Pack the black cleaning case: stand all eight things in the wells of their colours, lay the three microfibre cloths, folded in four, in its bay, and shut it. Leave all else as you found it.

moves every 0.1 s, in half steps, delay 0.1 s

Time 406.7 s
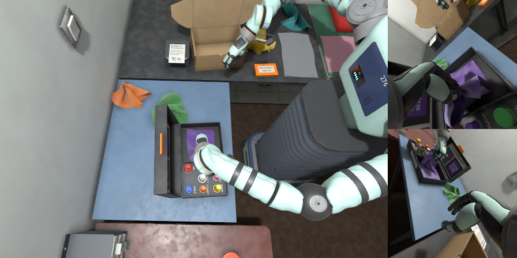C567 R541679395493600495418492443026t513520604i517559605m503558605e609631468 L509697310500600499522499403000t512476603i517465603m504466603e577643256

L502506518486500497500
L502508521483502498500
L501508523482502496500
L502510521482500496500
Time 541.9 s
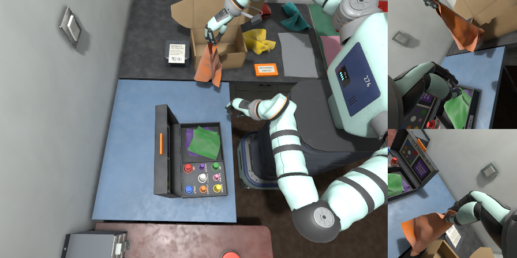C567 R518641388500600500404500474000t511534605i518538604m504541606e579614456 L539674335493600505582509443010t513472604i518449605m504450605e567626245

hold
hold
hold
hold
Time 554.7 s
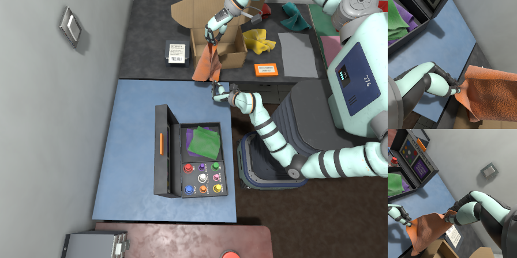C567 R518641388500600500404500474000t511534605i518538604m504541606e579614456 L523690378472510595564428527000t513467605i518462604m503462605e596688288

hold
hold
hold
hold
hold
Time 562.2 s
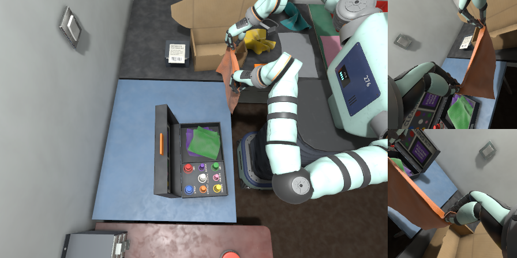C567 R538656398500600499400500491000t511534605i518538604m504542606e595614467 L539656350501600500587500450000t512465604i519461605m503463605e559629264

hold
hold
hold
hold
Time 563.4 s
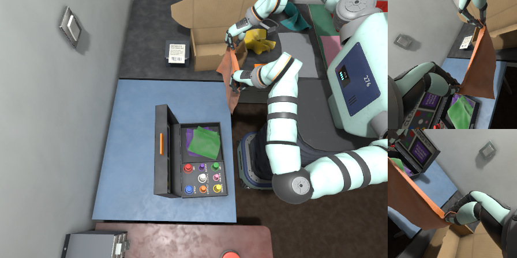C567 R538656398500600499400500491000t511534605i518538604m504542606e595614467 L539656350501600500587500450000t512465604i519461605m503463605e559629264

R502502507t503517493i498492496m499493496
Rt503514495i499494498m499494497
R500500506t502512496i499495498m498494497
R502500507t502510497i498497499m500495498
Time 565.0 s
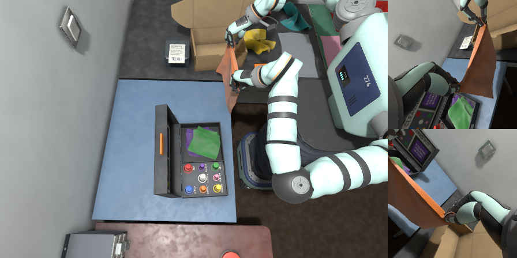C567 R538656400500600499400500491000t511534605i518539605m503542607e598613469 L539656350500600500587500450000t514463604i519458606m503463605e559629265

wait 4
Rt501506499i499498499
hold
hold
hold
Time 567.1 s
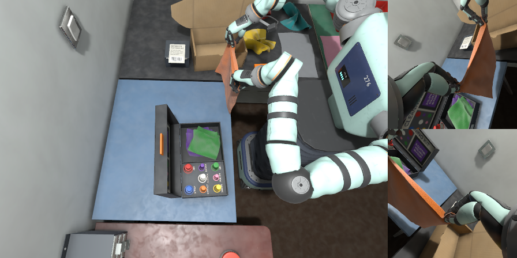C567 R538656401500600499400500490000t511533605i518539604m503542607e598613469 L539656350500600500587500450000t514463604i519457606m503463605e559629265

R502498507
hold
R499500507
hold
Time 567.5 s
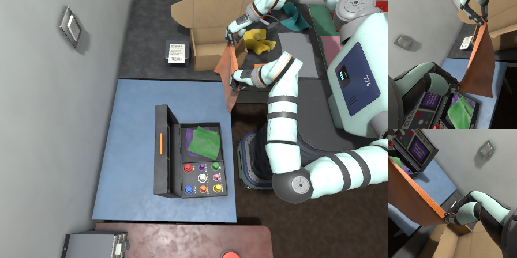C567 R538656401500600499400500491000t512533605i519539604m503542607e599613469 L539656350500600500587500450000t514463604i519457606m503463605e559629265

hold
hold
hold
hold
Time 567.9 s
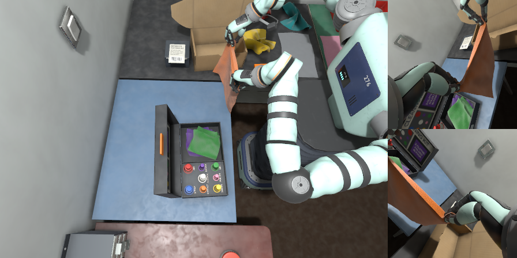C567 R538656402500600499400500491000t512533605i519539604m503542607e599613469 L539656350500600500587500450000t514462604i519457606m503463605e559629265

hold
hold
hold
hold
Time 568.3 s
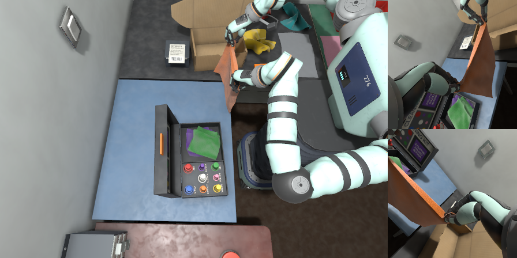C567 R538656402500600499400500491000t512533605i519539604m503542607e599613469 L539656350500600500587500450000t514462604i519457606m503463605e559629265

hold
hold
hold
hold
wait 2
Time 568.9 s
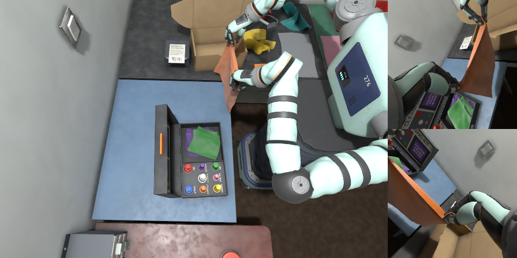C567 R538656402500600499400500491000t512533605i519539604m503542607e599613469 L539656350500600500587500450000t514462604i519457606m503463605e559629265

R503500503t501508498i499498499
R501500501t502515495i498494497m501493496
R500502500t503522492i497489495m501491495
R501502499t504526489i497486493m501489494
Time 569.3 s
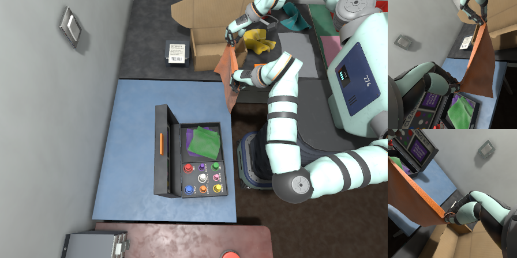C567 R538656401500600499400500491000t511533605i519539604m503542607e599613469 L539656350500600500587500450000t514462604i519457606m503463605e559629265

hold
R503500500
hold
hold
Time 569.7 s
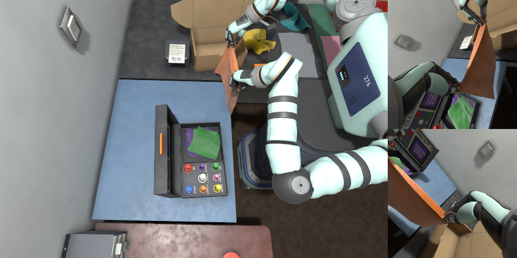C567 R538656400500600499400500491000t512534605i518539604m505542607e598613469 L539656350500600500587500450000t514462604i519457606m503463605e559629265

hold
hold
hold
hold
hold
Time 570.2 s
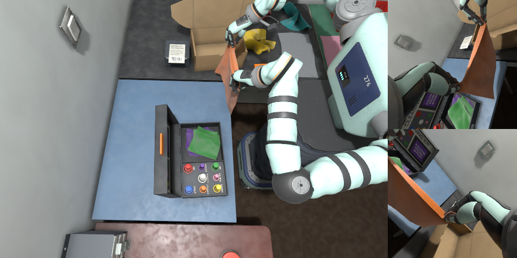C567 R538656400500600499400500491000t512534605i518539604m505542607e598613469 L539656350500600500587500450000t514462604i519457606m503463605e559629265

hold
R504502501 L506502494
R508504500 L508504494
R516504498503502500500 L515506493
R521506498503504500500 L521508492
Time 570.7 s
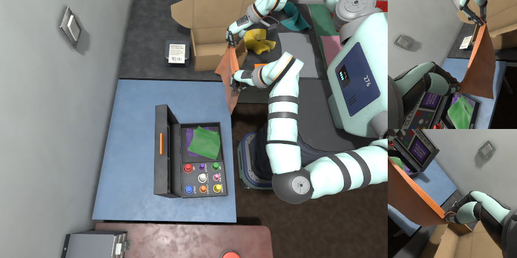C567 R539656400500600499400500491000t512534605i518539604m505542607e598613469 L539656350500600500587500450000t514462604i519457606m503463605e559629265

R528508497500504500500 L527508492
R532510495500504500500 L532508492
R530510495 L531508494
R524508495 L525508494
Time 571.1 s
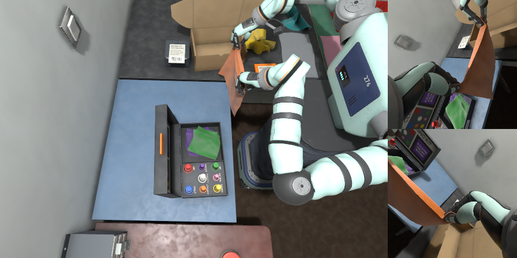C567 R544658399500600499400500493000t511534605i518539604m505542607e599613469 L545657349500600500587500450000t514462604i519457606m503463605e559628264

R517506497501502499500 L520506494
R511504500e500506500 L513504495
Re499510499
hold
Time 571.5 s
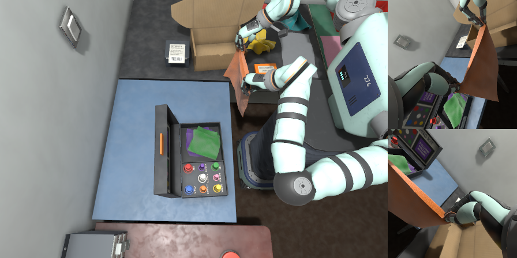C567 R548659398500600499400500494000t511534605i518539604m505542607e600613470 L549658348500600500587500450000t514462604i519457606m503463605e559628263

L503504497
hold
hold
hold
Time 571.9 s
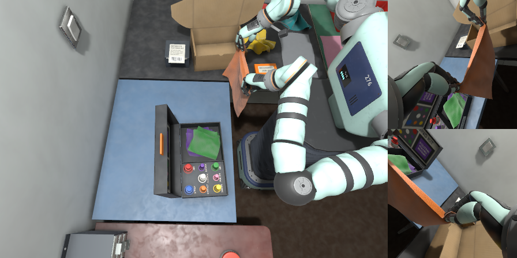C567 R548659399501600499400501494000t511534605i518539604m505542607e600614470 L549658348500600500587500450000t514462604i519457606m503463605e559628263

R504502498501500499500
R508502497501500493500 L504504496
R514504497501500487500 L506506494
R517506497502500483500 L507506493
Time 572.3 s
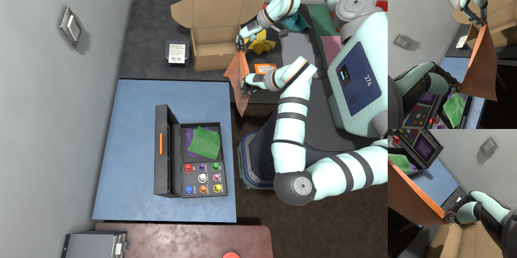C567 R549659398503600500400503494000t511534605i518539604m505542607e599614469 L549659348500600499587500450000t514462604i519457606m503463605e559628263

R517510497502502480500 L507512493e501514496
R517518497502502480500 L506520494
R514526497501502487500 L504526496
R507530498501504493500 L504532496
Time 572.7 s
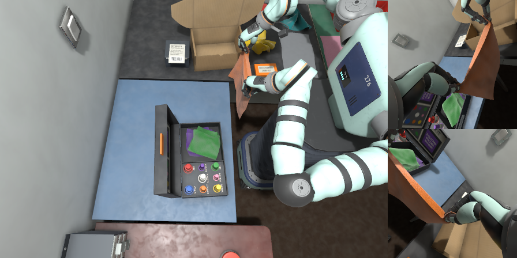C567 R553661398517599500402517495000t511534605i518539604m505542607e597614468 L550661348500600500587500450000t514462604i519457606m503463605e560630263

R506536500501504499500 L504538498
R504538501501504501500 L504540498
R503536500501504501500 L503536497
R503532500500502503500 L501530496
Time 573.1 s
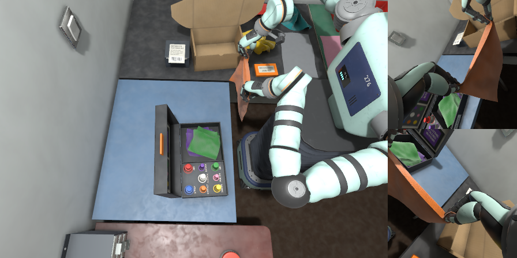C567 R554669397519598500402519498000t511534605i518539604m505542607e596618468 L550668348500600499587500450000t514462604i519457606m503463605e561636262

R503522500500502503500 L501524496
R503514500501502501500 L503516497
hold
hold
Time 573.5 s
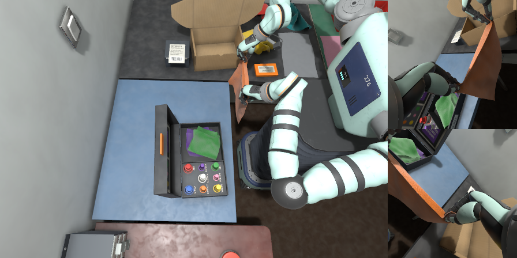C567 R554674397518598499402518500000t511534605i518539604m505542607e595621468 L550673347500600499587500450000t514462604i519457606m503463605e562640262

hold
hold
hold
hold
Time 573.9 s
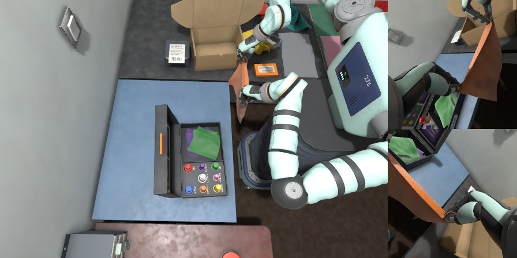C567 R554674397518598500402518500000t511534605i518539604m505542607e595621468 L550673347500600499587500450000t514462604i519457606m503463605e562640262

hold
hold
hold
R497504500501500501500 L497506497
R493508499 L494510497
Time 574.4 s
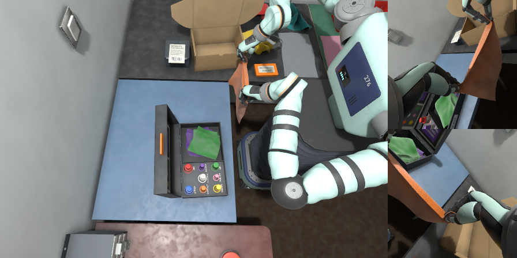C567 R554674397518598500402518500000t511534605i518539604m505542607e595621468 L550673347500600499587500450000t514462604i519457606m503463605e562640262

R486516500503500503500 L489516497
R479522502504502507500 L480522498
R475528501504502507500 L474528498
R472532501504502507500 L472532498
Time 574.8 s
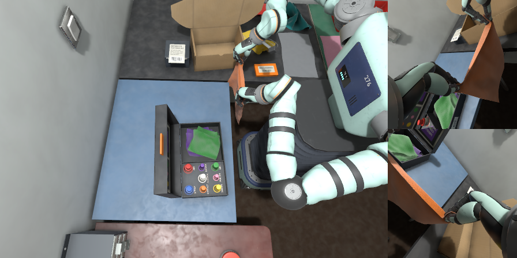C567 R551677397515599501401515501000t511534605i518539604m505542607e594624467 L547676347500600499587500450000t514462604i519457606m503463605e563642262

R469532501506502508500 L469534498
R466532501506502508500 L469534498
R468534502506502508500 L469532498
R469534501504502510500 L470534496
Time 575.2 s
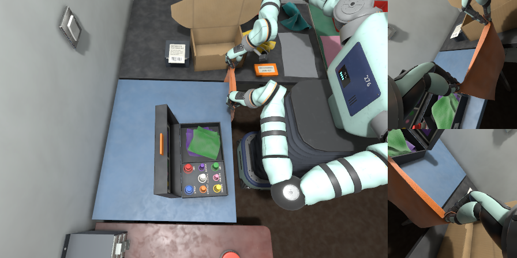C567 R542685397509599504400509502000t511534605i518539604m505542607e591631464 L539684348500600499587499450000t514462604i519457606m503463605e564647262

R469532501504502510500 L469534495
R469530501506502508500 L467532496
R468528502506502508500 L469528498
R466524501504502507500 L469524498
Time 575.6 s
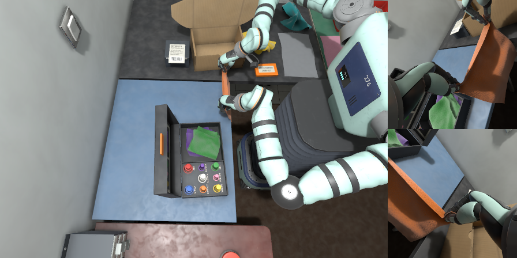C567 R535691397504600507400503504000t511534605i518539604m505542607e588637462 L532691348500600499587499450000t514462604i519457606m503463605e565650262

R468518502 L467518496501498501500
R468512502 L467514496501496501500
R466508501 L467510496500496500500
R466506501 L467506496500496500500
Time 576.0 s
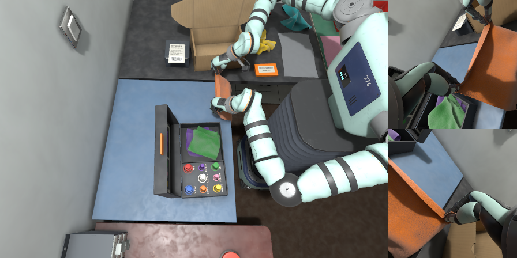C567 R528694397502600508400501505000t511534605i518539604m505542607e586641459 L526694348500600500587500451000t514462604i519457606m503463605e565651264

R468504502 L467506496
R468504502 L467506496501496501500
R468506502 L467506496
R466506501 L466508498499496501500
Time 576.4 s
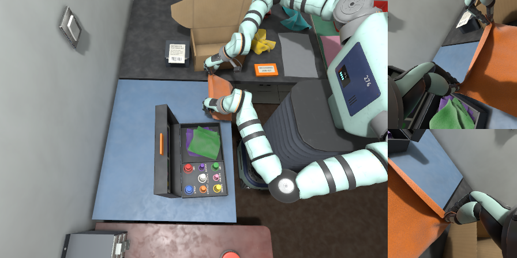C567 R519696397502600508400501505000t511534605i518539604m505542607e583642456 L517695348501600500589500453000t514463604i519457606m503463605e565651266

R466504501 L466508498499496501500
R468504502 L467506496501496501500
R468506502 L467506496501496501500
R469506501 L467506496
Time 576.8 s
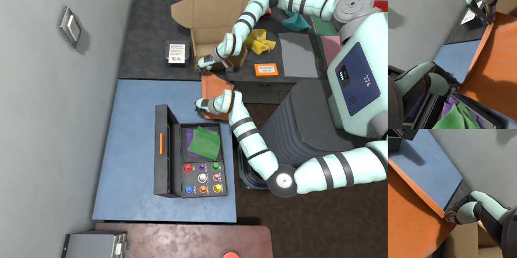C567 R512697398502600508400501505000t511534605i518539604m505542607e580643453 L509696348500600500590500456000t514463604i519457606m503463605e564650270

R472504501 L472506495500496500500
R476504502 L477504498
R484502502 L483504498
R492502500 L490502496
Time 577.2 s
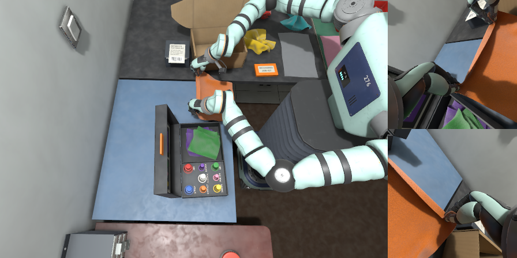C567 R506698397502600508400501505000t511534605i518539604m505542607e577644449 L503697348501600500590499457000t514463604i519457606m503463605e563649273

R496502502
L500502497
R501500501501500501500
hold
hold
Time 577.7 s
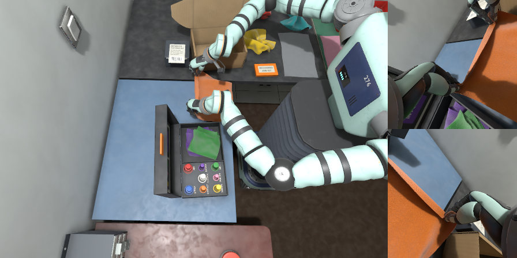C567 R505698397501600508400501505000t511534605i518539604m505542607e577644449 L502697348501600500590500457000t514463604i519457606m503463605e562649274

R500500500 L498502496
R497500500 L496502496
R492502500 L493502496
R489502500 L489502495
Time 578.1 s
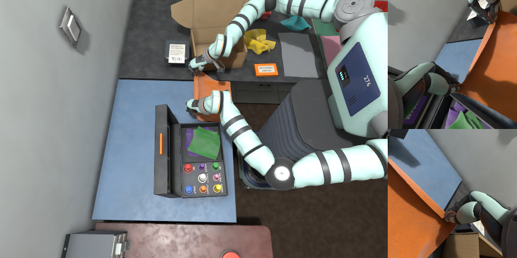C567 R504698397501600508400500505000t511534605i518539604m505542607e577644448 L501697348500600500590500457000t514463604i519457606m503463605e562649274

R486500500 L486502495
R486500500 L487502496
R490502502 L490502496
R496500502 L494502497
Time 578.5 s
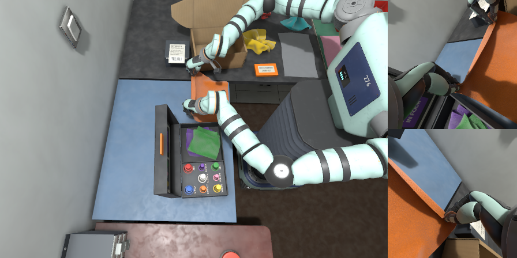C567 R501698397501600508400501505000t511534605i518539604m505542607e575644447 L498697347501600500590499457000t514463604i519457606m503463605e562649276

R499500501
hold
hold
R504500501 L504502496
R508498500 L510500496
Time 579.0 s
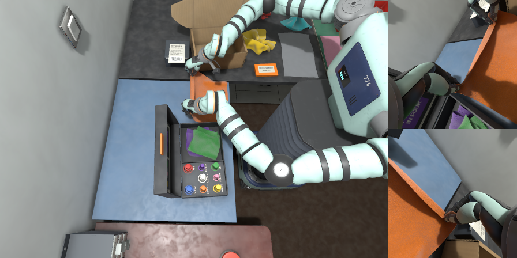C567 R500698397501600508400500505000t511534605i518539604m505542607e575644446 L497697347500600500590500457000t514463604i519457606m503463605e562648277

R516496501 L520498497
R521494501 L527496495500498500500
R526494502e505488513 L532494495
R531492502 L537494496
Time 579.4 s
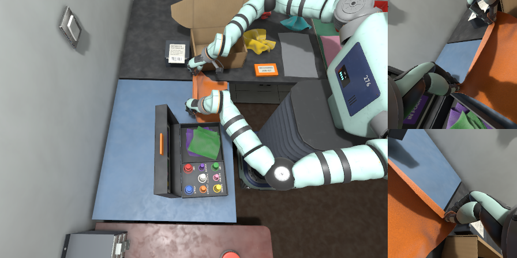C567 R503696397501600508400500505000t511534605i518539604m505542607e576644448 L502696347500600500591500458000t514463604i519457606m503463605e562649274

R531492502 L538496498
R531492502 L540494496
R531496502503502503500 L540496496500500503500
R533498501504502504500 L540500496502500504500
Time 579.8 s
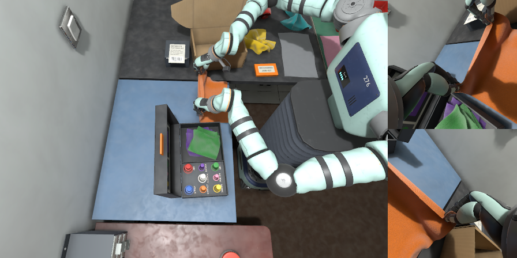C567 R510695397500600508400500505000t511534605i518539604m505542607e578642452 L510694348500600500591501458000t514463604i519457606m503463605e563650270

R534502502503500506500 L540504496503500506500
R534506502504500507500 L541506498504500507500
R535508501506500508500 L542510496504498507500
R533508501506500511500 L540512496503498508500e514514483
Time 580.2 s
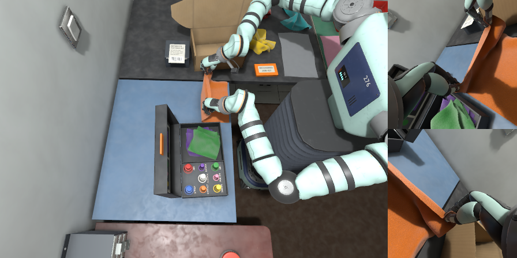C567 R517695397495599511400494505000t511534605i518538604m505542607e582643455 L518694348494600503590506458000t514463604i519457606m503463605e565653266

R530510501506502508500 L534510496503500508500e511512486
R527508501504502507500 L531510496504500507500e511514486
R520506502503500506500 L523508497503500506500
R511504503504500504500 L513506495
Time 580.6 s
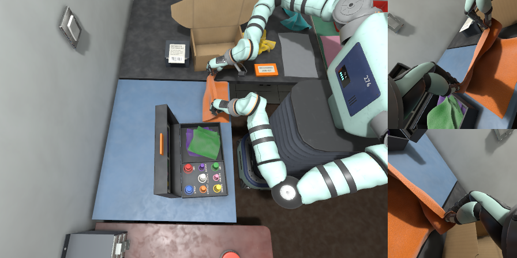C567 R523696398488598513401487505000t511534605i518538604m505542607e585645456 L525696348488599505590513458000t514463604i519457606m503463605e568657263

L507504496
hold
hold
R504504501 L503506497501498501500
R507508501503502503500 L506510497502498504500
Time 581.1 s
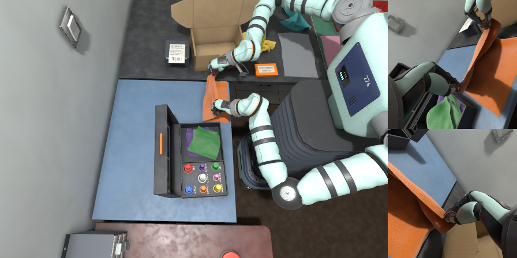C567 R523697398487598514401486505000t511534605i518538604m505542607e586646457 L526696348488599505590514458000t514463604i519457606m503463605e569658262

R510514501503502506500 L511516497502500507500
R513520501503502508500 L514520497504500510500
R517526502504502510500 L517526497505500513500
R520528502506502511500 L520530497505500513500
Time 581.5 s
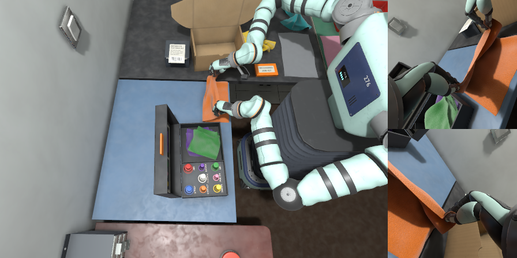C567 R525699398484597515402483506000t511534605i518538604m505542607e587648457 L527699348483598507589519459000t514463604i519457606m503463605e571661261

R518528501504504510500 L518530498505498513500
R516528501506504508500 L517528497503498514500
R514528503506502508500e506518494 L515528495503500514500
R514526503506502508500e507516496 L514528497505500513500
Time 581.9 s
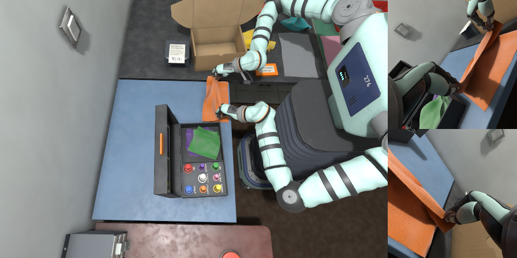C567 R529705398477596519403475507000t511534605i518538604m505542607e590654456 L531705348473596510587529460000t514463604i519457606m503463605e576667260

R514526503506504508500e508518494 L514526497505498513500
R514526503504504507500 L514526497503498511500
R513522501504502507500 L513524498502498510500
R510518501503502506500 L510520498503498508500
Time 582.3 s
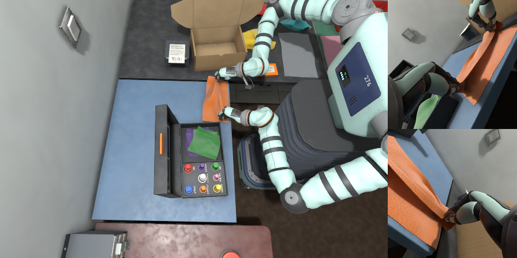C567 R531710398472593522405470508000t511534605i518538604m505542607e592658455 L533710348464593512584537461000t515463604i519457606m503463605e581672260

R507514504502502504500 L508514497503500506500
R506510503 L506510497502500504500
hold
hold
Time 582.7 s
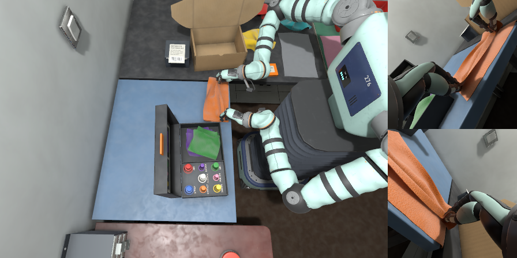C567 R533713398469592523406466508000t512534605i518538604m505542607e593661454 L534713348460591513582542462000t515463604i519457606m503463605e583675260

R500504503
hold
hold
hold
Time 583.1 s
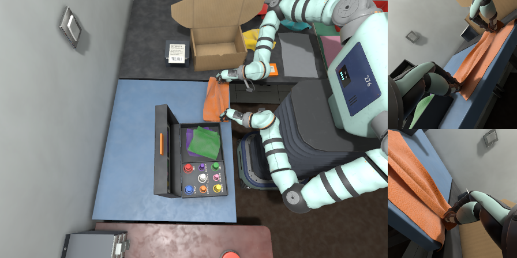C567 R533713398469592523406466508000t511534605i518538604m505542607e593661454 L534713348460591513582542462000t515463604i519457606m503463605e583675260

hold
R503502503 L503502497
R504502501
R507502501501500499500 L504500496
R511502503503500497500 L507500496
R514500503501502496500
